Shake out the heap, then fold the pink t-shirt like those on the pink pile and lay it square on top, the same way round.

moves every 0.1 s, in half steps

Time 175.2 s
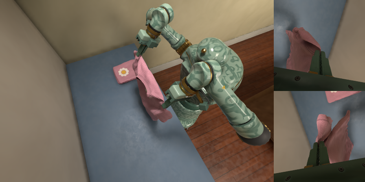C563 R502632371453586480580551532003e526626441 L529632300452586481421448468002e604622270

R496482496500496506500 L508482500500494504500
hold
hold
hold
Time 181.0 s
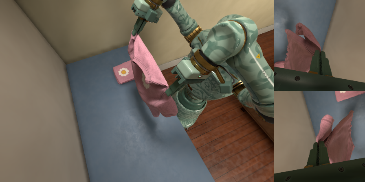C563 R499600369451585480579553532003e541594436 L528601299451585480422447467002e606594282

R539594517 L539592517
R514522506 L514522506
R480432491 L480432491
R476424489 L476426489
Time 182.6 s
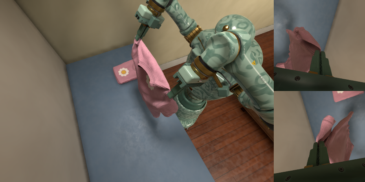C563 R501605370451585479579553532003e539596443 L530606300451585480422447467002e609597276

hold
hold
hold
hold
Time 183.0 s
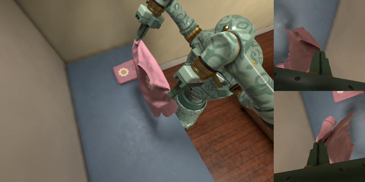C563 R501605370451585479579553532003e539596443 L530606300451585480422447467002e609597276

hold
hold
hold
hold
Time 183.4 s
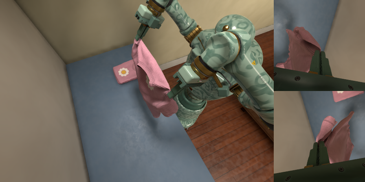C563 R501605370451585479579553532003e539596443 L530606300451585480422447467002e609597276

hold
hold
hold
hold
hold
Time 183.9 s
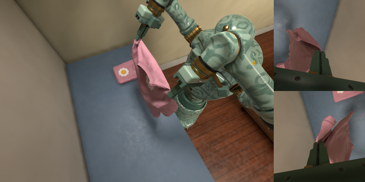C563 R501605370451585479579553532003e539596443 L530606300451585480422447467002e609597276

hold
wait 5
R514498506 L514498504
R528500511500500502500 L528498509
R544500515 L544500515498500502500
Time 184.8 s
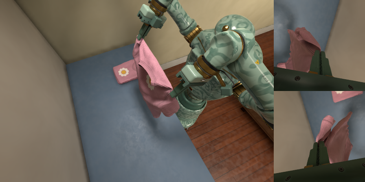C563 R504605372451584479578553532003e540596444 L533606301451585480422447467002e610596276

R553504518500500504500 L553504520498500504500
R559510520 L559508522498500504500
R561514522498498502500 L563512522
R561518522498498502500 L561516524498500502500
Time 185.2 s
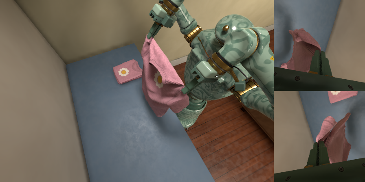C563 R516608376449583478577556532003e543594452 L546608306449583479423444468002e619595272

R559520522498500504500 L559520524498500504500
R555524520500500504500 L553522520
R549526520500500502500 L551524518500500502500e521510483
R543530517e503506522 L545528518e515512482
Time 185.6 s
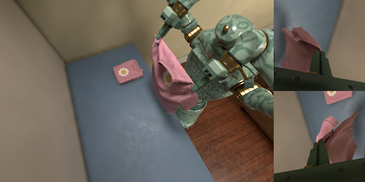C563 R527613380446581478575558531003e546594459 L557613310446581478425442469002e626596269

R542534515500500500500e493512516 L542532515500500500500
R540542515 L540540515
R540550515502500498500 L540548515500500498500
R538558515502500496500 L537558517502500496500
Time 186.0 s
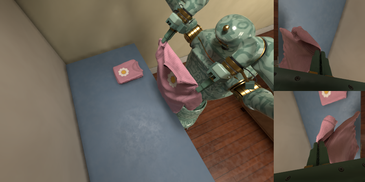C563 R535623383446581478575558532003e546596463 L565622313446581478425442469002e630598266

R532562513502500496500 L532562513
R520562509502500494500 L520562509502500494500
R508558502502500492500 L508558504502500492500
R488554496502500490500 L490556496502500490500
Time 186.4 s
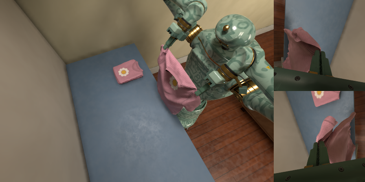C563 R539635385450584479577555532003e544599464 L568635315450584479422446468002e630600263

R472552489504500490500 L474552489504500490500
R458550485504500490500 L461550483504500488500
R453546480504498490500 L453546480504500490500
R453542480504500490500 L453542480504500490500
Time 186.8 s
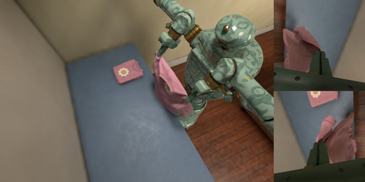C563 R530646381456588482581547534003e537606462 L559645311457588481419453466002e623606261

R455538480504500490500 L455538482504500492500
R453532480502500492500 L455534480504500492500
R451532480502500494500 L453532478502500494500
R449530480502500494500 L449532478502500494500
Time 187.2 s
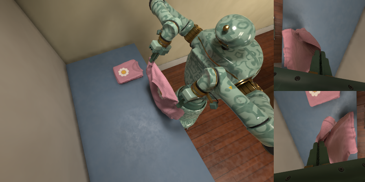C563 R520653377462591484584541535003e531612457 L549653307462591484416459465002e616612259

R449530480502500494500 L449532478502500494500
R451530480502500494500 L451532480504500494500
R451532480502500494500 L453532480504500494500
R453534478502500494500 L453534480502500494500
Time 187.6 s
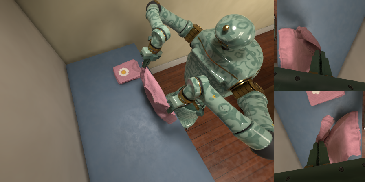C563 R509660373466593486586536536003e526618453 L539660302467593486414464464002e609618259

R453536480502500494500 L453536480502500494500
R453536480502500494500 L453536480502500494500
R453536480502498494500 L455536480502500494500
R455536480502498494500 L455536480502500494500
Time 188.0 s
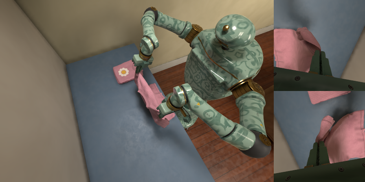C563 R499668368471595488588531537003e522625447 L529668298472595488412469464002e602624260

R455536482502500494500 L455538480502500494500
R455536482502500494500 L455538482502500494500
R457538483502500496500 L457540483502500496500
R457540483 L457540483502500498500
